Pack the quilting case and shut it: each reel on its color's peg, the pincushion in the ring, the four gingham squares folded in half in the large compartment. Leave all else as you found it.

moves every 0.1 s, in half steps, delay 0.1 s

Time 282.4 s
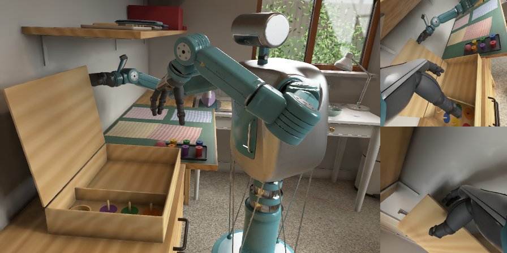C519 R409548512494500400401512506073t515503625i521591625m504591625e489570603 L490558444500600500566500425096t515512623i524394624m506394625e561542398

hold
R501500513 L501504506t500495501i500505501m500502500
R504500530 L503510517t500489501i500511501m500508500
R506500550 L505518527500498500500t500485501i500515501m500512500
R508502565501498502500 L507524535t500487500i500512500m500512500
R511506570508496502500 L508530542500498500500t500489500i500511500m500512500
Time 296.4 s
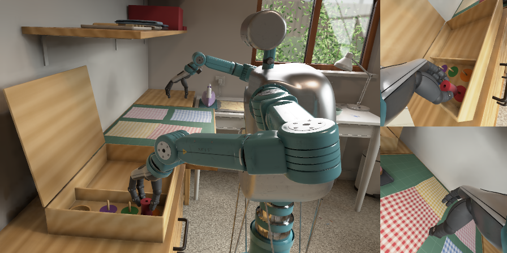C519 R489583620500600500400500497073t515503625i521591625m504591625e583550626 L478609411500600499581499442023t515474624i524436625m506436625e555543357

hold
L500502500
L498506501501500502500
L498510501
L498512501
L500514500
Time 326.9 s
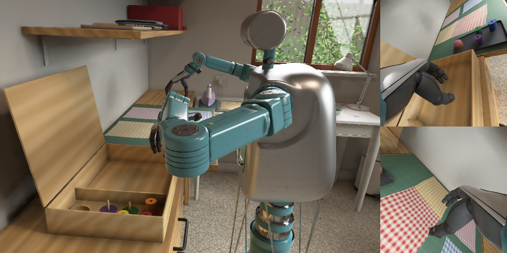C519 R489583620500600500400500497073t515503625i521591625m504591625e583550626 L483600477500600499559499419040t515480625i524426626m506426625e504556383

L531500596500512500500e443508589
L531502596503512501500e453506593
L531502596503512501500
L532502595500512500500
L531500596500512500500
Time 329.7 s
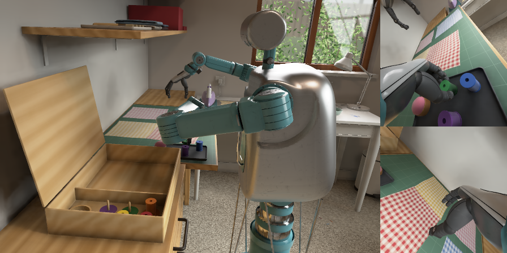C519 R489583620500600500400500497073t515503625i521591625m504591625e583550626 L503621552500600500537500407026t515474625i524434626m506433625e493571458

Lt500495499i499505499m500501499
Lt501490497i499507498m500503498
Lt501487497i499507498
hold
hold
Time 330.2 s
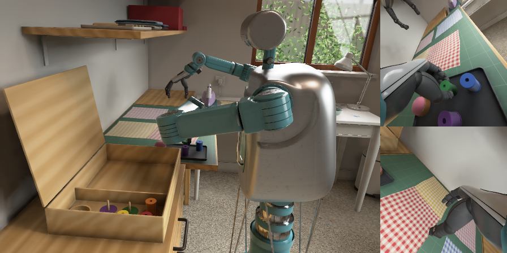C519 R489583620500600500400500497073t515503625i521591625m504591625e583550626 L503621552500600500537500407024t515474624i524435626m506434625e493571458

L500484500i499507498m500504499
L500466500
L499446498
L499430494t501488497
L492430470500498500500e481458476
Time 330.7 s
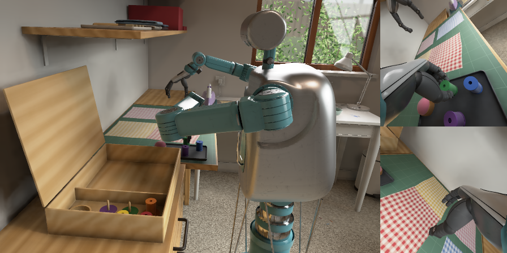C519 R489583620500600500400500497073t515503625i521591625m504591625e583550626 L503614552500600500537500407023t515473625i524435626m506434625e492567458

L485440444500496500500
L478450423500494500500t501487497i499508498m500505498
L477458414499494498500t501486497
L476466408499494498500
L476474405498492501500t501486496
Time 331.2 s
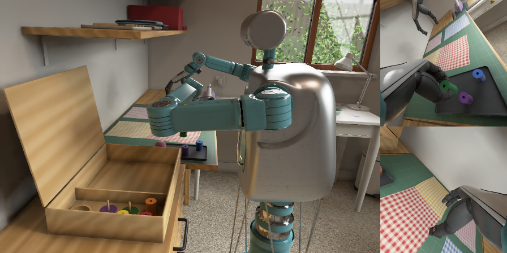C519 R489583620500600500400500497073t515503625i521591625m504591625e583550626 L499598536500600501540501408023t515473624i525436626m506435625e486560444

L474486401498490501500e499486403
L472496401499488498500
L473500400499486498500
L473500400499486498500
L473500400497486499500
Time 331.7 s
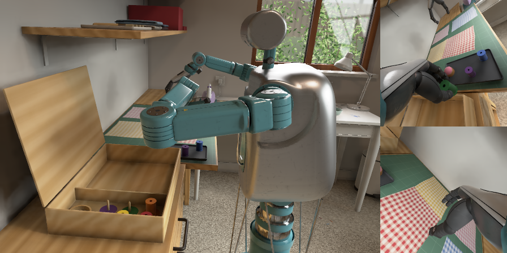C519 R489583620500600500400500497073t515503625i521591625m504591625e583550626 L492595510500600501549501413023t515473624i525435626m506434625e487558418

L474502401497488499500
L474502401500488500500e548488400
L472500401500486500500
L470500402499486498500
L468502403499484498500
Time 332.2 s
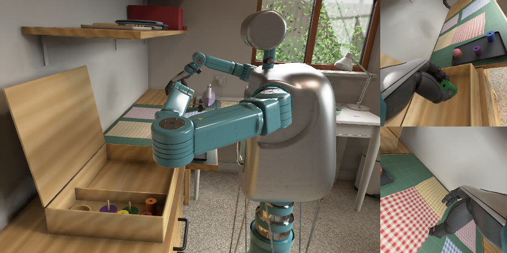C519 R489583620500600500400500497073t515503625i521591625m504591625e583550626 L484595483500600501559501420023t515473624i525435626m506434625e498556390

L465504405498484501500i498509497m500506498
L460504405498482501500
L457504407500480500500
L459504406499480498500
L459504406497482499500
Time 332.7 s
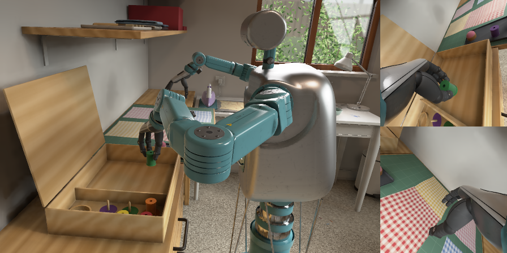C519 R489583620500600500400500497073t515503625i521591625m504591625e583550626 L474596458500600501571500430023t515473624i525436626m506434625e516553372

L460506408498482501500
L464518412500484500500
L469530420500488500500
L481546444
L491552468
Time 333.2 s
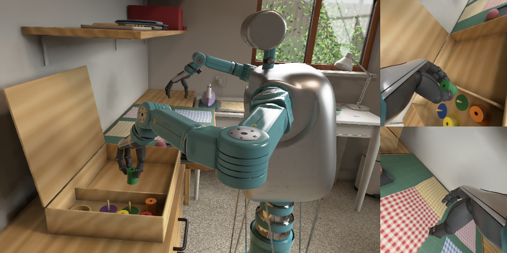C519 R489583620500600500400500497073t515503625i521591625m504591625e583550626 L464600434500600500581500441023t515473624i525436626m506435625e530551363

L497544488
L500530496
L502516499
hold
Lt502486497
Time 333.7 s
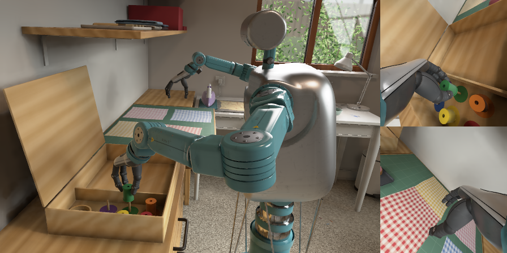C519 R489583620500600500400500497073t515503625i521591625m504591625e583550626 L463609429500600500581500442023t515473624i525436626m506435625e531552363

hold
hold
L500502500
L501506502
L501510502
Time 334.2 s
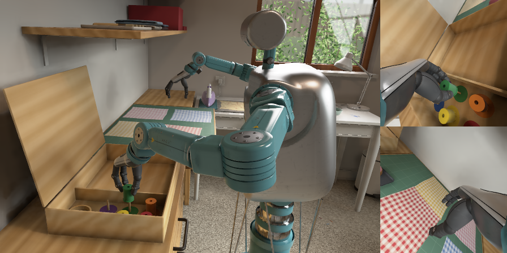C519 R489583620500600500400500497073t515503625i521591625m504591625e583550626 L463609429500600500581500442023t515473625i525436626m506435625e531552363

L501514502
L500518500
L500520500
L500520500
L500520500
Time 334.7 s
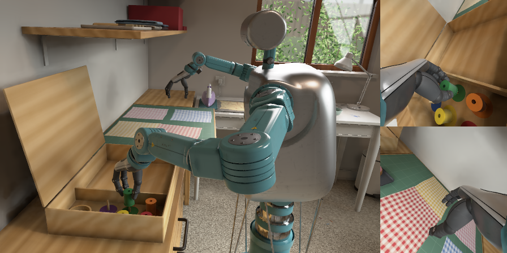C519 R489583620500600500400500497073t515503625i521591625m504591625e583550626 L463614429500600500581500442023t515473625i525436626m506435625e531553363

L500518500
L500518500
L500518500
L500514500
L500510500
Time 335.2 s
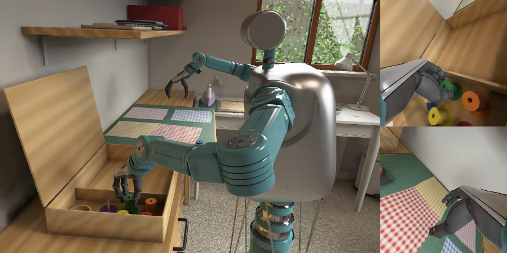C519 R489583620500600500400500497073t515503625i521591625m504591625e583550626 L463619429500600500581500442023t515473625i525436626m506435625e530554363

L500506500
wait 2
Lt501493498i499504499m500503499
Lt500501500i500501500m500501500
Li500499500m500499500
Lt500501500i500498500m500498500
Lt500501500i500498500m500497500
Lt500502500i500497500m500497500
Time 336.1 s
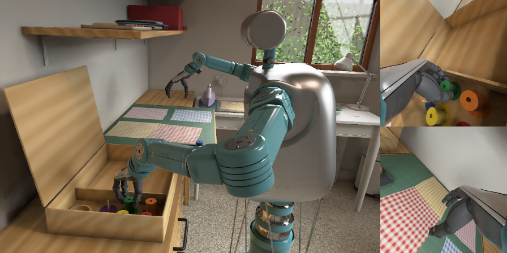C519 R489583620500600500400500497073t515503625i521591625m504591625e583550626 L463620429500600500581500442027t515476625i525434626m506433625e530554363

Lt500507500i500491500m500493500
Lt500505500i499493500
hold
hold
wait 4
L500486500
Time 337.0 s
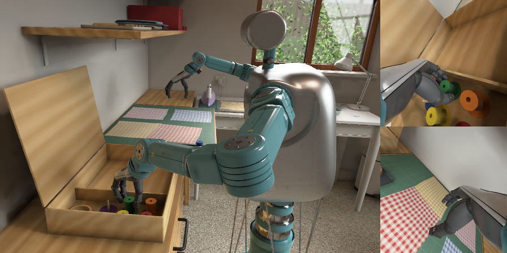C519 R489583620500600500400500497073t515503625i521591625m504591625e583550626 L463620429500600500581500442040t515481625i524426626m506426625e530554363

L500468500
L501446502
L502434511
L507434535500504500500
L515442561500508500500e469494514
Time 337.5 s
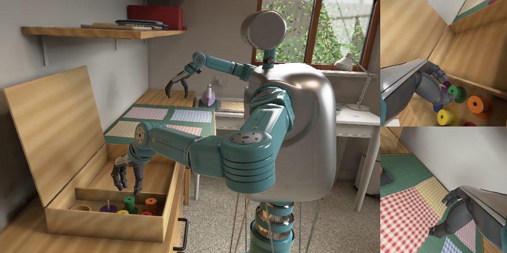C519 R489583620500600500400500497073t515503625i521591625m504591625e583550626 L463608431500600500581500442040t515481625i524426626m506426625e531552363

L522458577500512500500
L529474585500516500500
L537488590502518499500
L539496591502520499500
L542500591500520500500
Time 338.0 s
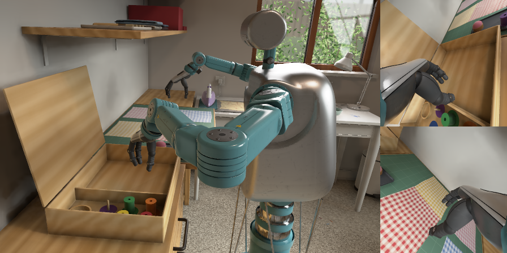C519 R489583620500600500400500497073t515503625i521591625m504591625e583550626 L471600453500600500573500431040t515481625i524426626m506426625e520553369

L544500590500520500500e439510550
L544500590500520500500
L546500589500518500500
L549502587500516500500
L551502586500514500500
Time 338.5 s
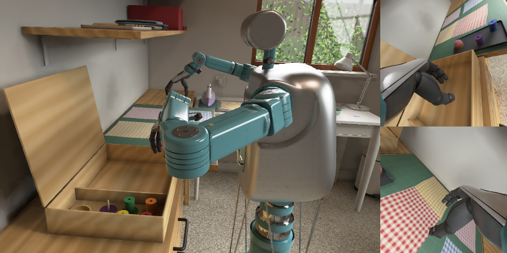C519 R489583620500600500400500497073t515503625i521591625m504591625e583550626 L484600477500600500559500420040t515481625i524426626m506426625e504557383

L551500586502512499500
L552500585502510499500
L552500585500510500500e456508595
L552500585500510500500e462504601
L552502585500510500500e470506603
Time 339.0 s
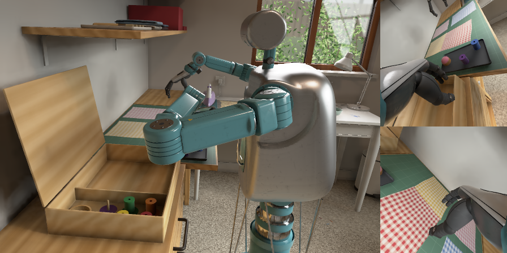C519 R489583620500600500400500497073t515503625i521591625m504591625e583550626 L498600500500600500550500414040t515481625i524426626m506426625e491561406

L552502585500510500500
L552500585503512501500
L552500585502512499500
L545508588500510500500
L534516589500508500500
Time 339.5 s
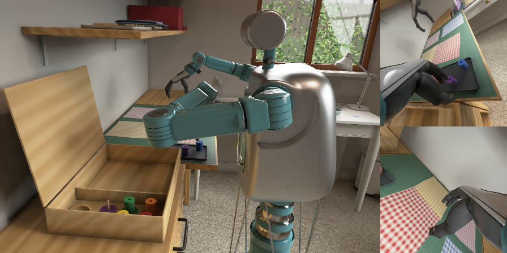C519 R489583620500600500400500497073t515503625i521591625m504591625e583550626 L512600523500600499542499409040t515481625i524426626m506426625e486563435

L523526591e517510585
L516534590503504501500e522512577
L510540584503504501500e524518569
L509548574e526522556
L504554546502502499500
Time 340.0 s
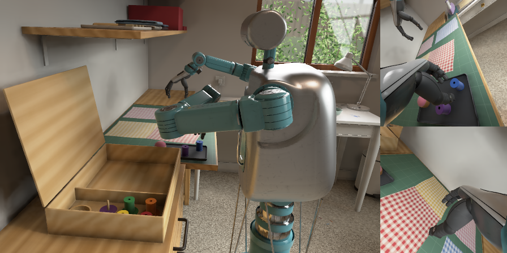C519 R489583620500600500400500497073t515503625i521591625m504591625e583550626 L518609547500600499538499407040t515481625i524426626m506426625e491566458

L501556518
L499546503
L499532498501500502500e508530493
L499516498e506522494
hold
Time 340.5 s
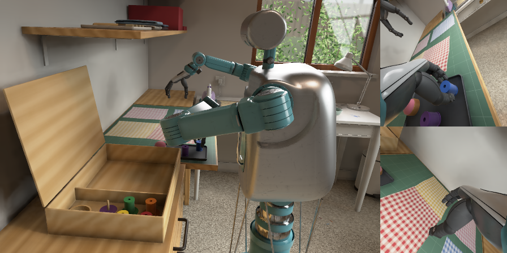C519 R489583620500600500400500497073t515503625i521591625m504591625e583550626 L519621551500600500537500407040t515481625i524426626m506426625e496574462

hold
hold
L498500501t500495500i500504500m500503500
L498500504t500493500i500506500m500505500
Lt500493500i500507500
Lt500494500i500507500m500505500
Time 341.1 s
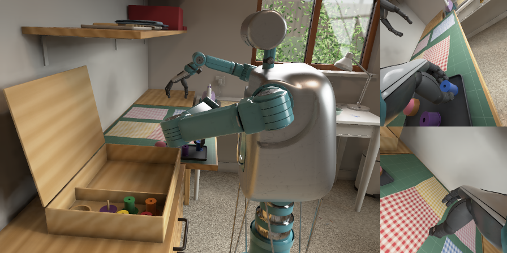C519 R489583620500600500400500497073t515503625i521591625m504591625e583550626 L518621551500600500537500407031t515476625i524430626m506429625e496575462

Lt500495500i500507500m500505500
Lt500500499i500502499m500505500
Lt500500499m500505500
Lt500495499i499505499m500501500
Lt501489498i499507499m500501499
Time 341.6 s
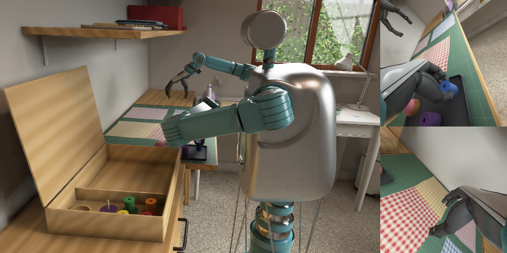C519 R489583620500600500400500497073t515503625i521591625m504591625e583550626 L518621551500600500537500407026t515476624i524434625m506435626e496575462

Lt501486497i499508498m500502498
Li499508498m500503498
hold
L500498500m500504499
L500486500
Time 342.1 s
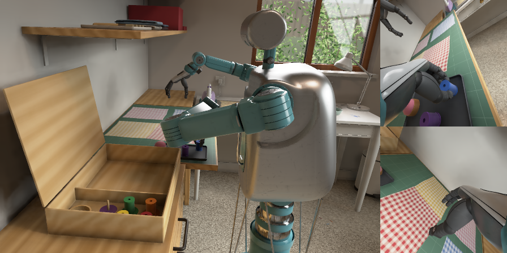C519 R489583620500600500400500497073t515503625i521591625m504591625e583550626 L518621551500600500537500407023t514473624i525435626m506434625e496575462

L500468500
L501448497t502488497
L499432494t502487497i498509498
L494432474500498500500m500505498e478456483
L486440448e467442459
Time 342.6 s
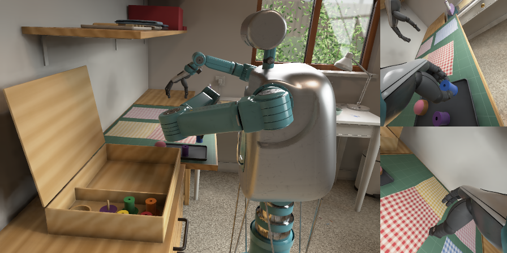C519 R489583620500600500400500497073t515503625i521591625m504591625e583550626 L518608550500600500537500407023t515473624i524435626m506435625e494570462

L480450426500496500500t502486497e466450439
L478458415499494498500t502485496i499510497m500505498e473468426
L476466412499494498500e479480417
L471472411499492498500e486490413
L462484411499490498500e493506409
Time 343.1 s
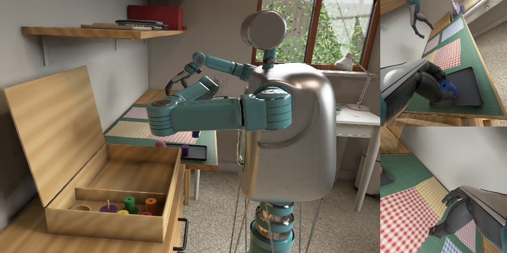C519 R489583620500600500400500497073t515503625i521591625m504591625e583550626 L512596529500600501541501409023t515473624i525435626m506435625e487559446

L455494412498490501500
L451500413498490501500
L451500413497488499500
L451502413499488498500
L451502413500488500500
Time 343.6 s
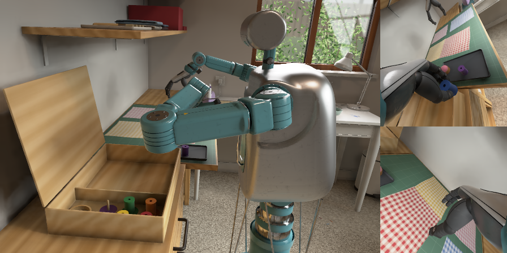C519 R489583620500600500400500497073t515503625i521591625m504591625e583550626 L499595506500600500550500414023t515473624i525436626m506435625e487560419

L451500413500488500500
L451500413497488499500
L449500414497488499500e548484412
L450500416500488500500e553482416
L449500414500488500500
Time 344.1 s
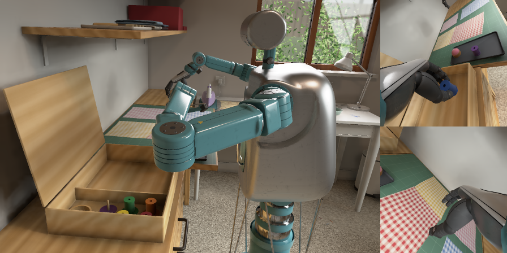C519 R489583620500600500400500497073t515503625i521591625m504591625e583550626 L486595483500600500559500420023t515473624i525436626m506435625e497559393

L449502414498488501500
L449502414498488501500
L450504416500488500500
L449504417500488500500
L448502415500488500500
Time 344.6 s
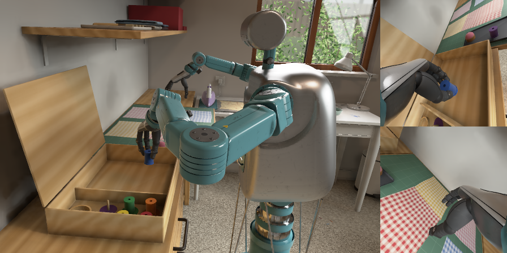C519 R489583620500600500400500497073t515503625i521591625m504591625e583550626 L472595460500600500568500427023t515473624i525436626m506435625e512555375

L448502415500486500500
L449502414498486501500
L449502414498488501500
L449502417500488500500t503485496i497510497
L449504417500488500500
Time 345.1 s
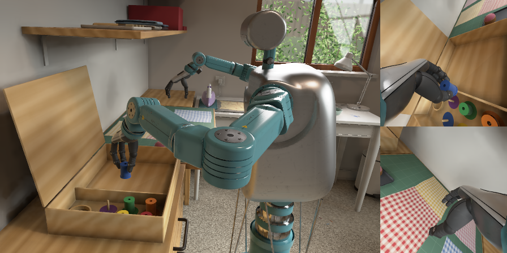C519 R489583620500600500400500497073t515503625i521591625m504591625e583550626 L458596437500600500576500435023t515473624i525436626m506435625e523553367

L450506416500488500500
L457516419498490501500
L466532427498492501500
L480546449
L492550470
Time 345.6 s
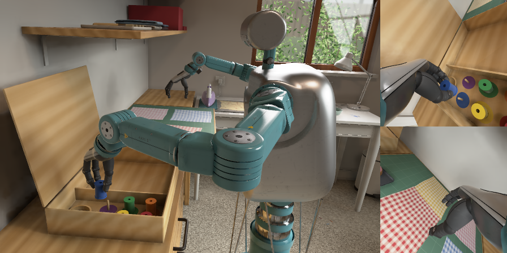C519 R489583620500600500400500497073t515503625i521591625m504591625e583550626 L446601416500600500582500442023t516473624i524435626m506435625e527552365

L497542488
L500530496
L500516500e498496501
hold
hold
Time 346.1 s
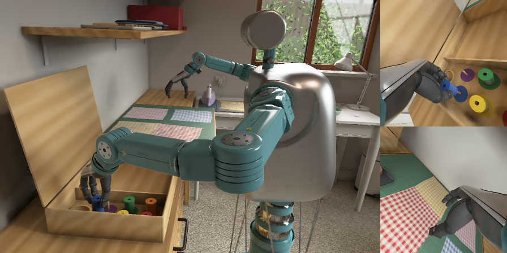C519 R489583620500600500400500497073t515503625i521591625m504591625e583550626 L445609413500600500582500442023t516473624i524435626m506435625e527553365

hold
L501502502
L503506501
L503510501t501485496
L503514501
L500518500
